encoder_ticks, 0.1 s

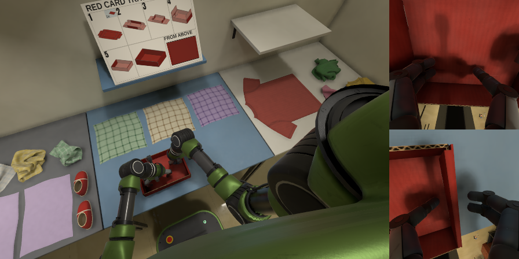R joints -15 -2 88 23 -81 103, 435 -123 24, -1 -27 -96, -2 -96 27, 49, tips 0 -36 140, 12 30 131, -12 30 130. L joints -21 -6 91 39 -74 101, 392 30 23, 0 1 -100, -4 -100 -1, 70, tips 0 45 145, 12 -43 145, -12 -43 146. Torso joints 750. Base. Camera 92 -29 939, 46 -21 -86, -41 -91 0
1883,2029,3054,2314,1130,3222,49,0,-36,140,12,30,131,-12,30,130,1807,1981,3081,2489,1206,3202,70,0,45,145,12,-43,145,-12,-43,146,750,0,0,2048

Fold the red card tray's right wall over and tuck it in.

1925,2011,3096,2395,1107,3182,72,0,-59,141,12,31,130,-12,30,130,1810,1972,3160,2479,1149,3243,70,0,46,144,12,-42,144,-12,-43,145,749,0,0,2048
